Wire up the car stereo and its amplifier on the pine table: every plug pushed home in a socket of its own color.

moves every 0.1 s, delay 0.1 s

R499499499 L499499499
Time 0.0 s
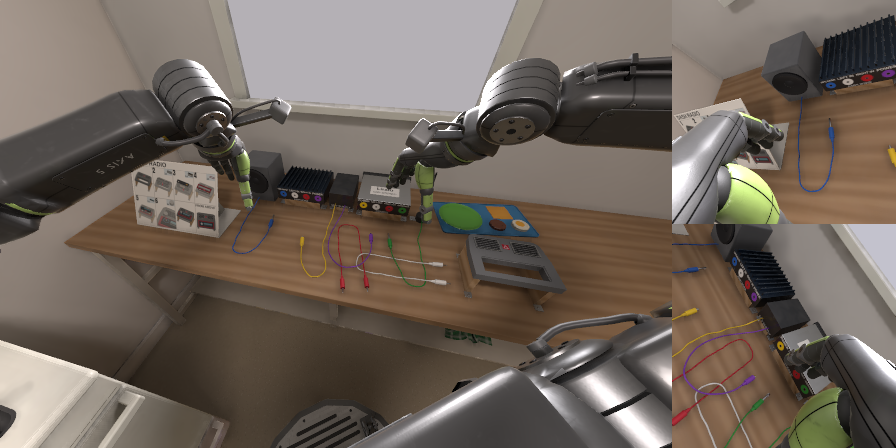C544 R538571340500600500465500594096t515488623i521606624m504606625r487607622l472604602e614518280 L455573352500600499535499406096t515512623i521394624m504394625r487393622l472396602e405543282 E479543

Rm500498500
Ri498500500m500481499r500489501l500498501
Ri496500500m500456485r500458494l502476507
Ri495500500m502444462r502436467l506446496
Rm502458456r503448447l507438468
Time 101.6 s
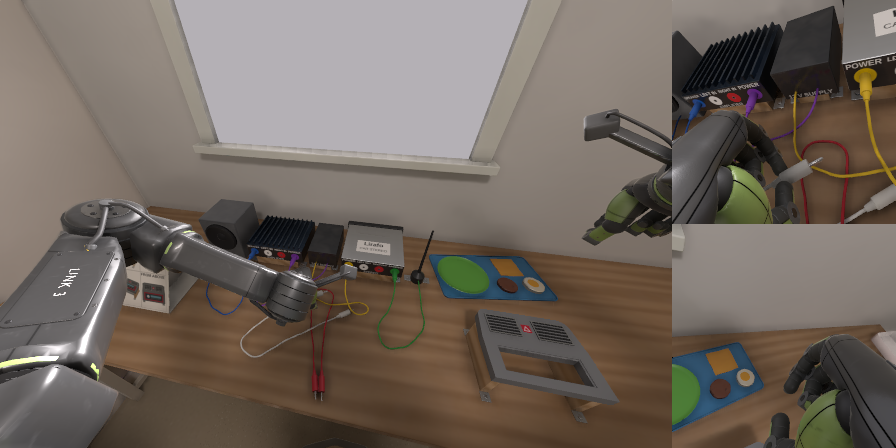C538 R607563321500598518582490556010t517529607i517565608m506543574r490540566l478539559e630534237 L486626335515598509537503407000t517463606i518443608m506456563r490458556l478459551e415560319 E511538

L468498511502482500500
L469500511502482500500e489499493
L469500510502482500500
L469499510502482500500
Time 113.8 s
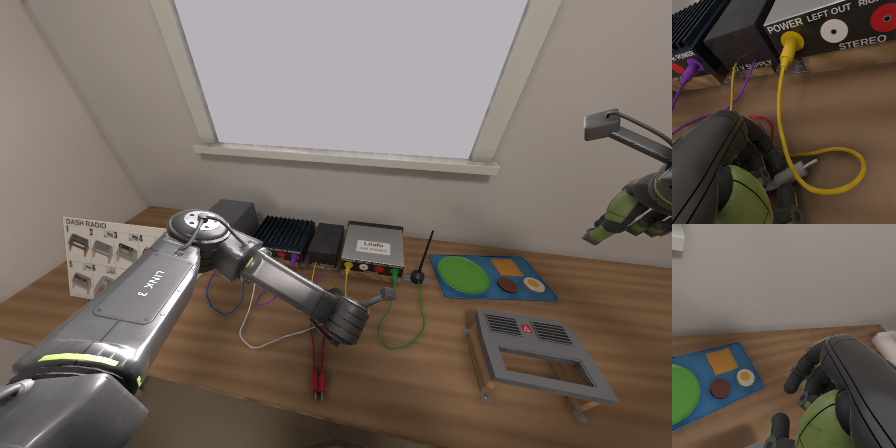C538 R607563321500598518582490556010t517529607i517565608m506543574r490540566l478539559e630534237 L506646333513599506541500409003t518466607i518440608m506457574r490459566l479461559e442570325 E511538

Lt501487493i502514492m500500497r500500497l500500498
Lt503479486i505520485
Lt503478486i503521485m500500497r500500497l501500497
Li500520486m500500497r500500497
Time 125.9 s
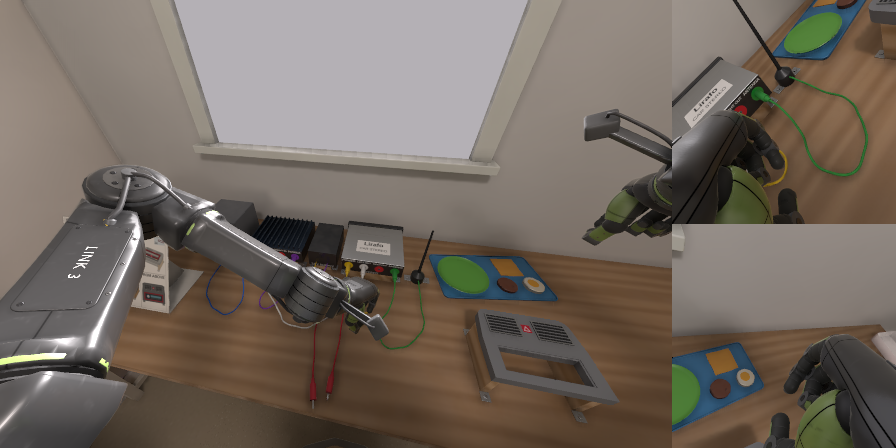C538 R607563321500598518582490556010t517529607i517565608m506543574r490540566l478539559e630534237 L518624319513599494437503423010t517471606i518435608m506457574r490460566l479461560e428549323 E511538

L499499488499519500500
L499499489499518500500
L498499490500516500500
L498499491500514500500
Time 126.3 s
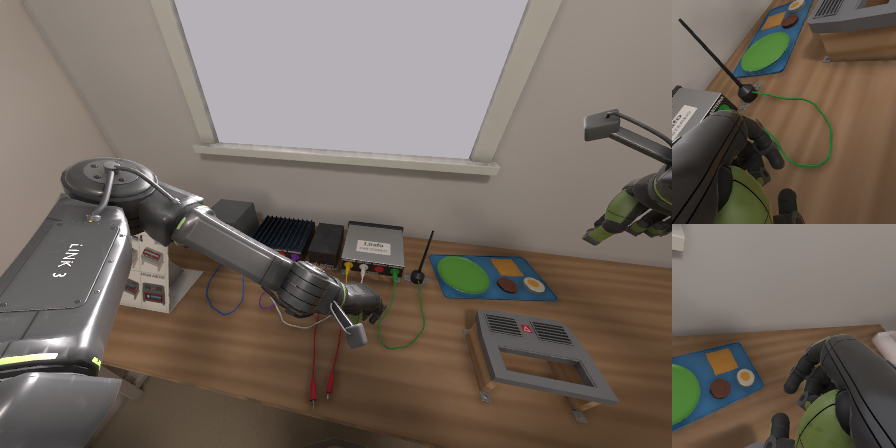C538 R607563321500598518582490556010t517529607i517565608m506543574r490540566l478539559e630534237 L518624313510599489418502443010t517471606i518435608m506457574r490460566l479461560e425545321 E511538

L499499494500508500500
hold
hold
hold
B500502506
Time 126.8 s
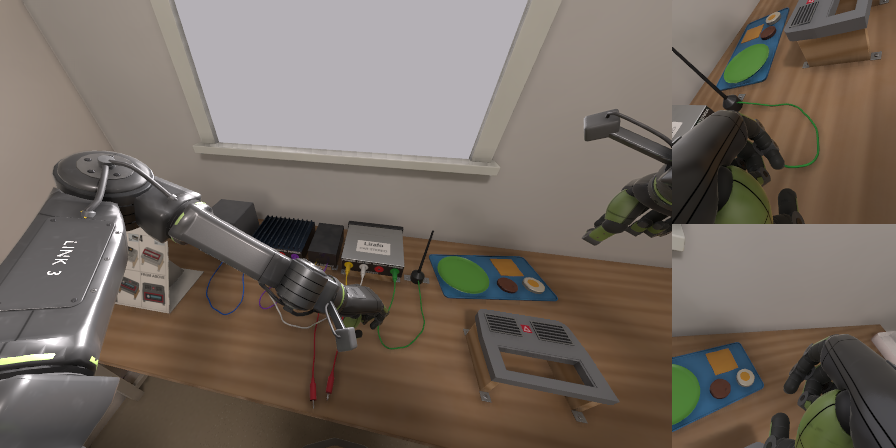C538 R607563321500598518582490556010t517529607i517565608m506543574r490540566l478539559e630534237 L518624312509599488412502452010t517471606i518435608m506457574r490460566l479461560e425543321 E511538

B501508521
B501515539
B501520551
B501521554
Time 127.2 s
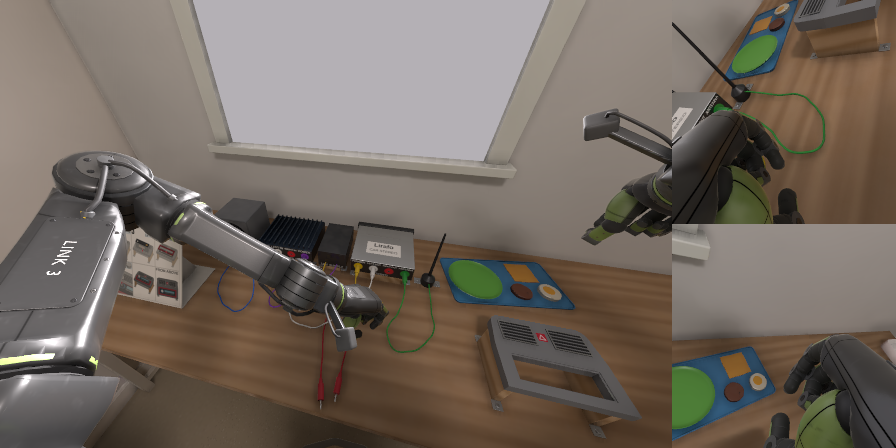C538 R607563321499598518582490556010t517529607i517565608m506543574r490540566l478539559e628534237 L517624312509599489413502452010t517471606i518435608m506457574r490460566l479461560e423543321 E511538

B501518546
B500512531
hold
hold
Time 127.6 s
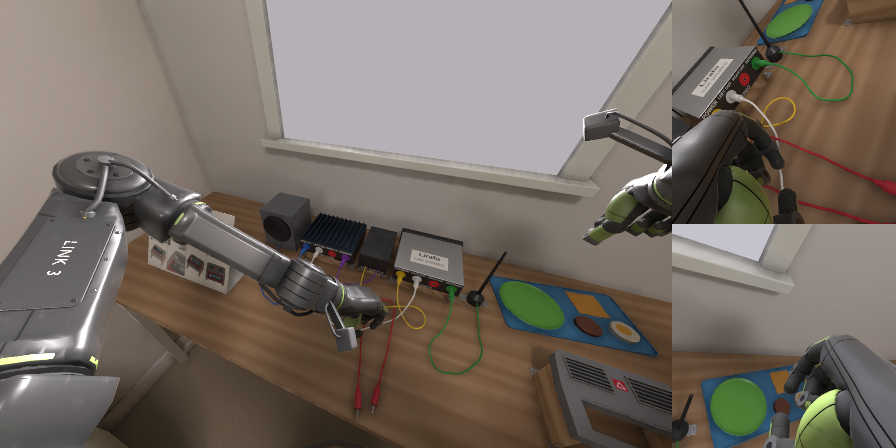C539 R608563321500598518582490556010t517529607i517565608m506543574r490540566l478539559e631534236 L519624311510599488413503452010t517471606i518435608m506457574r490460566l479461560e426543320 E511538

hold
L500500500
Le503496499
hold
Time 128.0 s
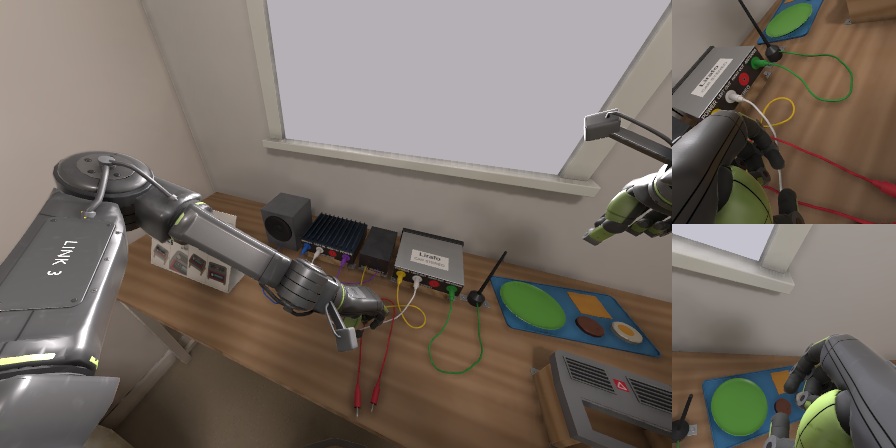C538 R607563321500598518582490556010t517529607i517565608m506543574r490540566l478539559e629534237 L518624312509599488413502452010t517471606i518435608m506457574r490460566l479461560e425543321 E511538

hold
hold
hold
hold
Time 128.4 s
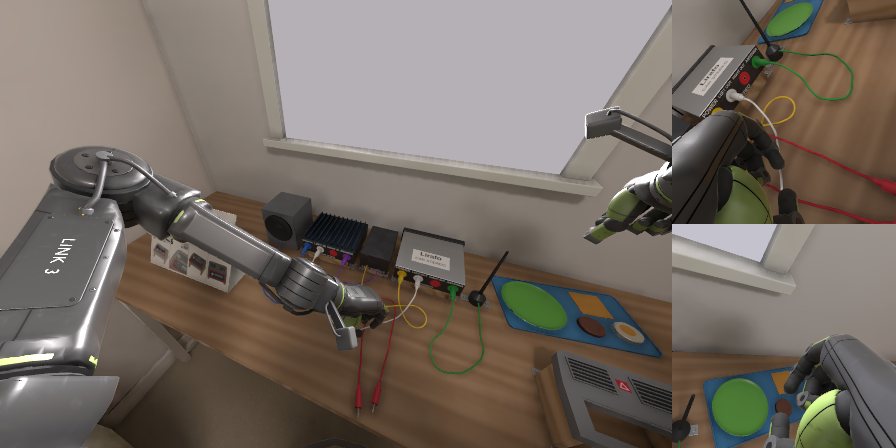C538 R607563321500598518582490556010t517529607i517565608m506543574r490540566l478539559e630534237 L518624312509599488413502452010t517471606i518435608m506457574r490460566l479461560e426541320 E511538

L499500491500506500500
L499502483500512500500
L498505478500516500500
L497507477500518501500
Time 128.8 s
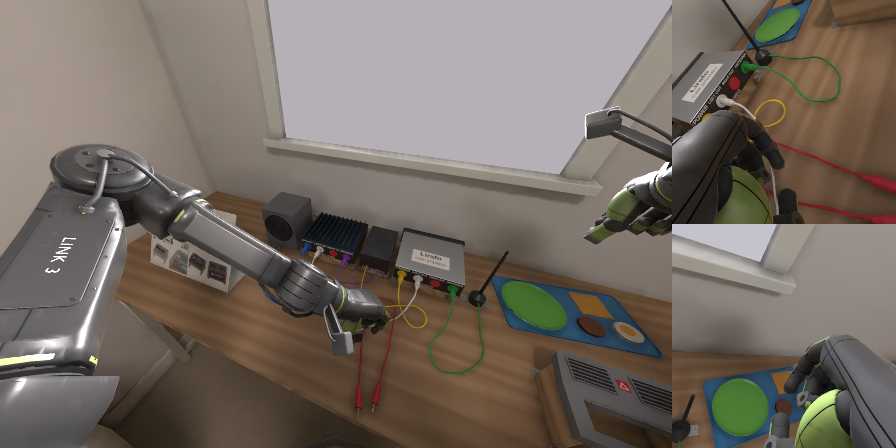C538 R607563321500598518582490556010t517529607i517565608m506543574r490540566l478539559e630534237 L518624308508599488409502459010t517471606i518435608m506457574r490460566l479461560e427540320 E511538

L495511479500518501500
L494514482499518500500
L493517485499518500500
L492518488500518501500
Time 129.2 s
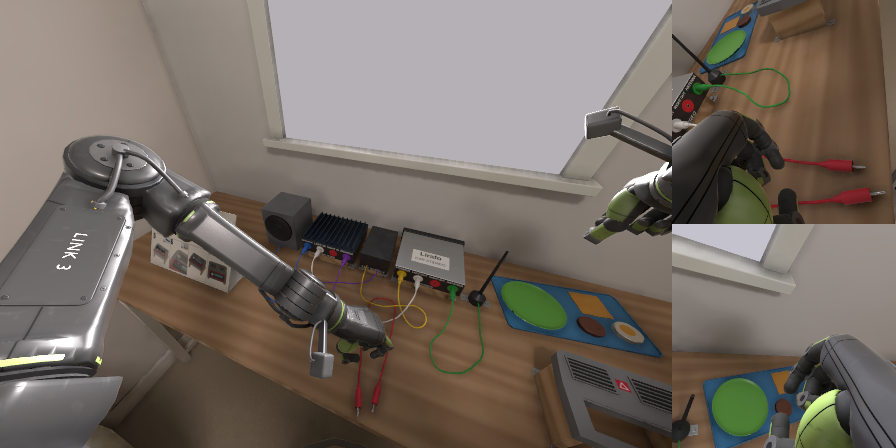C538 R607563321500598518582490556010t517529607i517565608m506543574r490540566l478539559e630534237 L516629299503599486401501485010t517471606i518435608m506457574r490460566l479461560e431538321 E511538

L492518490500516501500
L493515492500514501500
L495509495500508500500
hold
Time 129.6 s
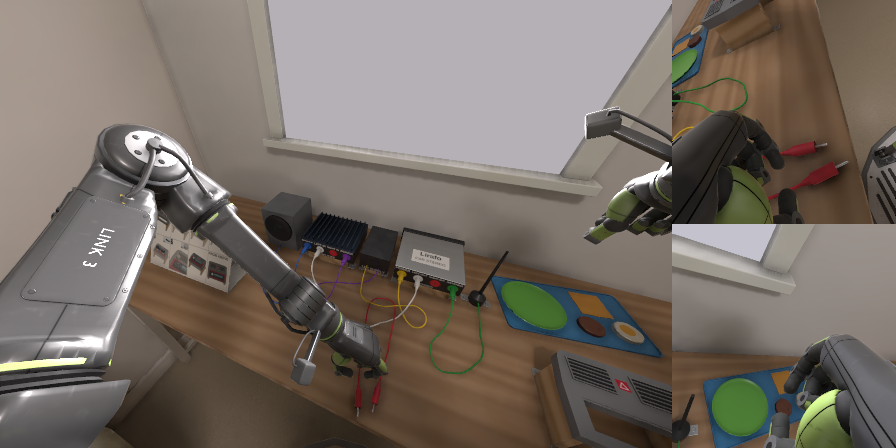C538 R607563321500598518582490556010t517529607i517565608m506543574r490540566l478539559e630534237 L513637295498599485400500510010t517471606i518435608m506457574r490460566l479461560e441535322 E511538

L499499500500500500500
hold
hold
L501507491500499500500
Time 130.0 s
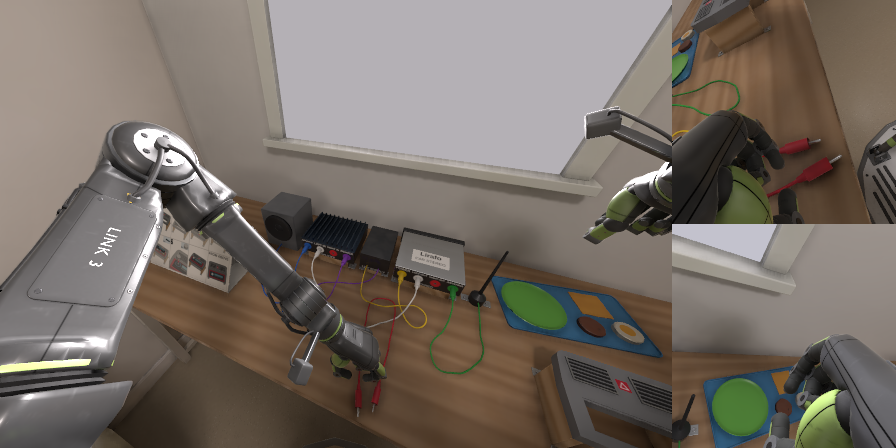C538 R607563321500598518582490556010t517529607i517565608m506543574r490540566l478539559e630534237 L513638295498599485401500512010t517471606i518435608m506457574r490460566l479461560e442535322 E511538

L502514485500498500500
L500513486500498500500
L500508491500498499500
L499505495
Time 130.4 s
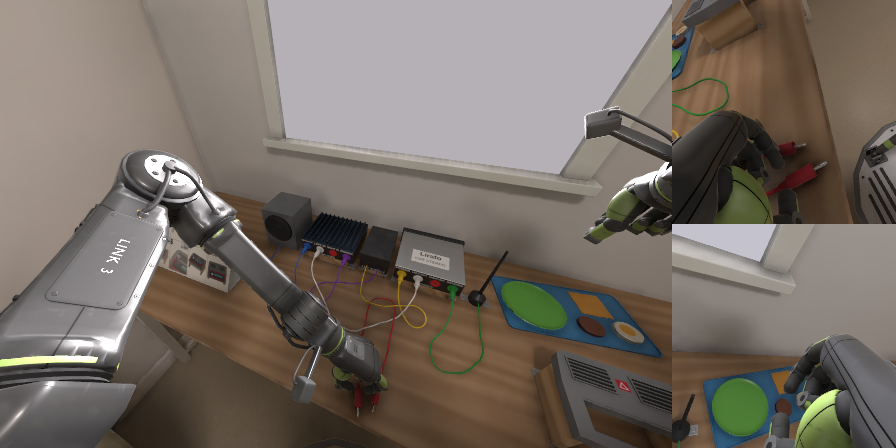C538 R607563321500598518582490556010t517529607i517565608m506543574r490540566l478539559e630534237 L513642290498599485401499510010t517471606i518435608m506457574r490460566l479461560e438545324 E511538

L496504498
L492505499i500501500
L489506499e491506499
L489506499e492505499
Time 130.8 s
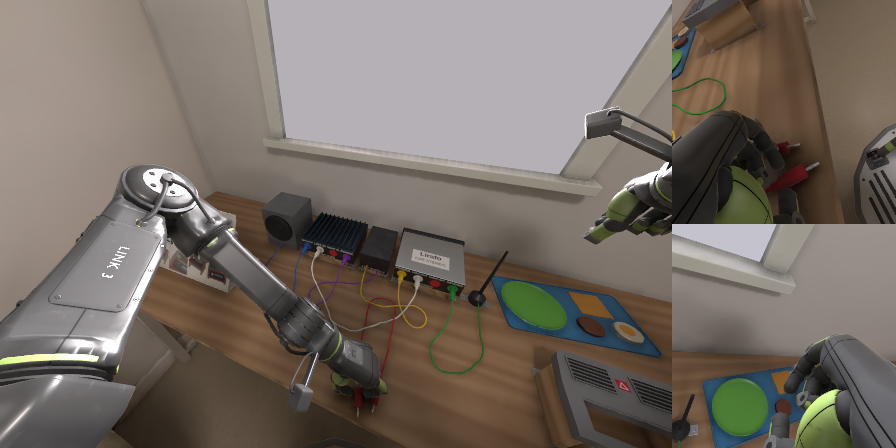C538 R607563321500598518582490556010t517529607i517565608m506543574r490540566l478539559e630534237 L513644289500599485400501509010t517471606i518435607m506457574r490460566l479461560e434550324 E511538

L492504499e497503499
L496501500e497499500
hold
hold
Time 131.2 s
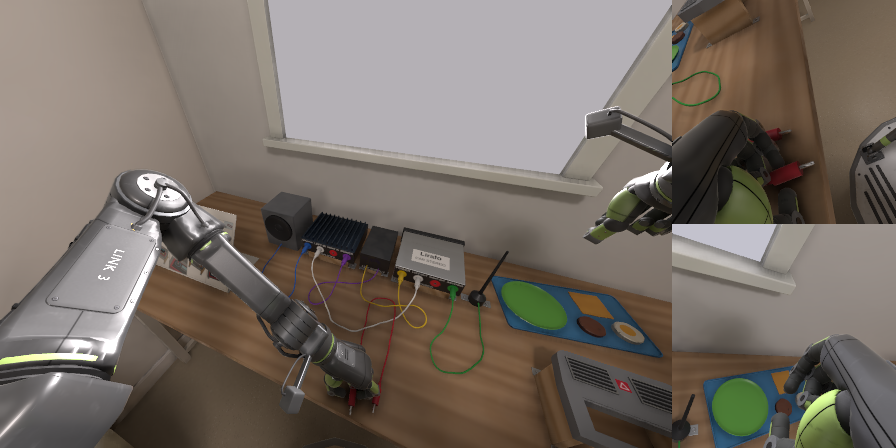C538 R607563321500598518582490556010t517529607i517565608m506543574r490540566l478539559e630534237 L510645289499599485400500509009t517470606i518436608m506457574r490460566l479461560e432551324 E511538

Lt500501501
hold
Lt500496500i500505500
hold
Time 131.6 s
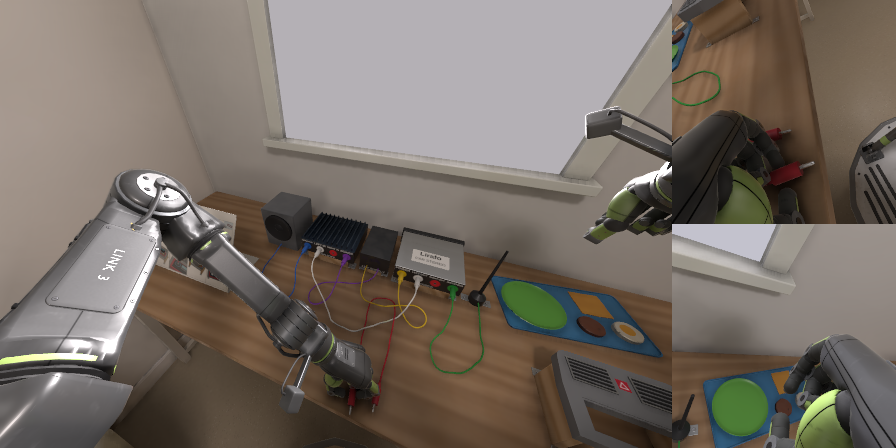C538 R607563321500598518582490556010t517529607i517565608m506543574r490540566l478539559e630534237 L510645289499599485400500509009t517470606i518436608m506457574r490460566l479461560e432551324 E511538

Lt500496500
Lt500497500i501505500
Li501505500
Lt500502500i500501500
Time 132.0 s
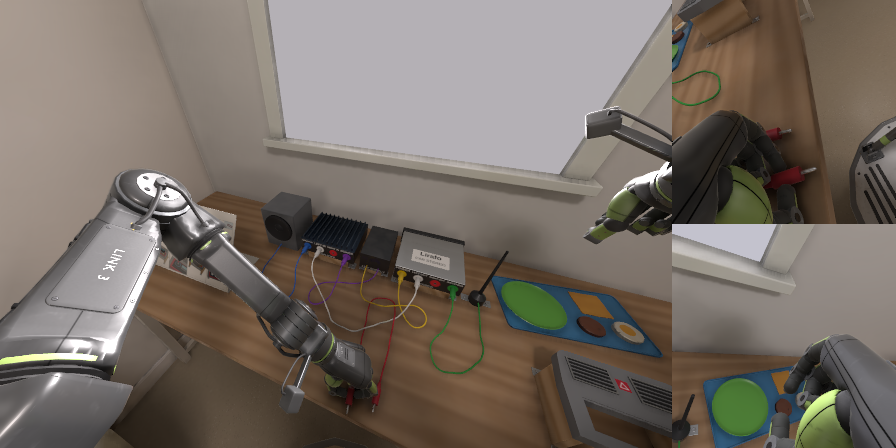C538 R607563321500598518582490556010t517529607i517565608m506543574r490540566l478539559e630534237 L510645289499599485400500509003t517467606i518440608m506457574r490460566l479461560e432551324 E511538

Lt501493496i501508495m500500498r500500498l500500498
Lt502484490i503515489m500500497r500500497
Lt503478487i504519487m500500497l501500497
Lt503480488m500500497r500500497
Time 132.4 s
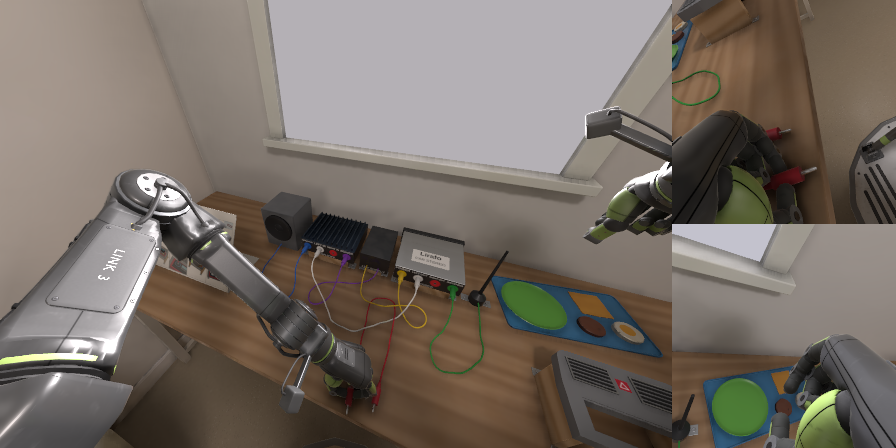C538 R607563321500598518582490556010t517529607i517565608m506543574r490540566l478539559e630534237 L509646289499599485400500509001t518465605i519443607m506457572r490460564l478461558e432551324 E511538

Lt503479488i504520488m500500497r500500497l501499497
Lm500500497
Li504520487m500500497r500500497l500500498
L499498499m500500497l500500498
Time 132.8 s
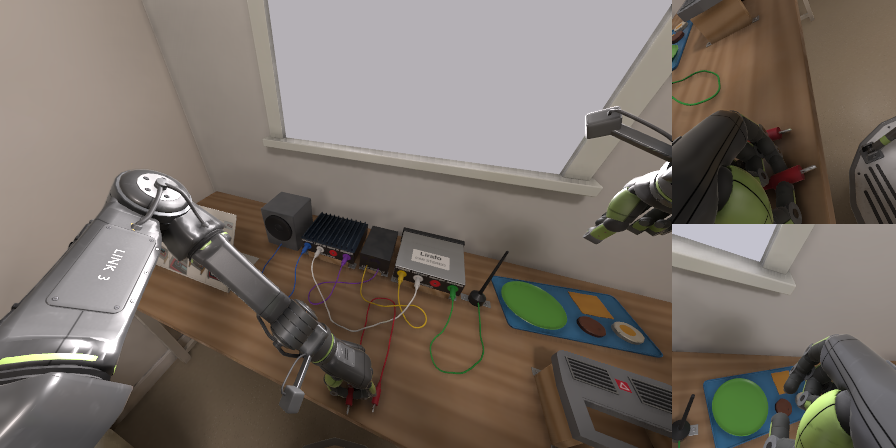C538 R607563321500598518582490556010t517529607i517565608m506543574r490540566l478539559e630534237 L509645289499599485400500509000t518464605i519443607m506457569r490460561l479460555e432551324 E511538

L499491500m500500497r500499497l500500498
L500483502500499500500
L502480506499494500500m500499497r500499498l500499498
L504480510499489500500
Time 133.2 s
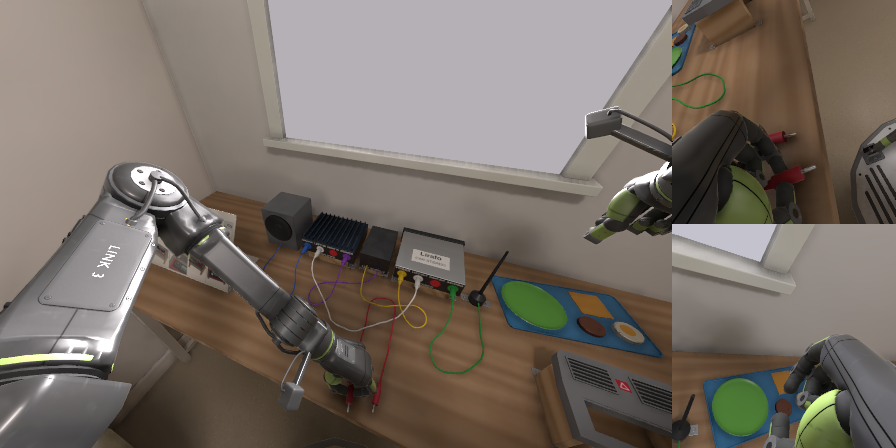C538 R607563321500598518582490556010t517529607i517565608m506543574r490540566l478539559e630534237 L510642290499599485400500509000t518464605i519443607m506457565r490459558l479460553e432547323 E511538

L505481515500485500500
L506483518500483500500m500499499r499499499l500499499
L506485519499482500500
L506485520499481500500
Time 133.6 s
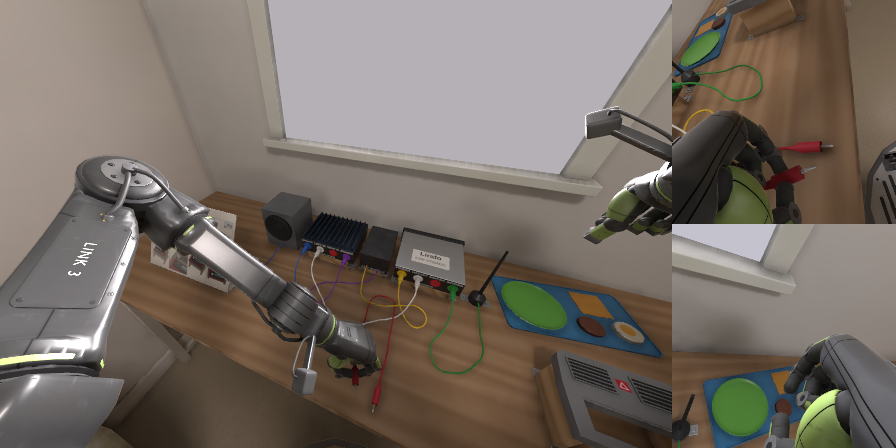C538 R607563321500598518582490556010t517529607i517565608m506543574r490540566l478539559e630534237 L512634296502599484401500488000t518464605i519443607m506455563r490459557l478459551e427545322 E511538

L505485521500481499500r500498499
L504486522500481499500
L503488522500481499500
L502490522500482500500
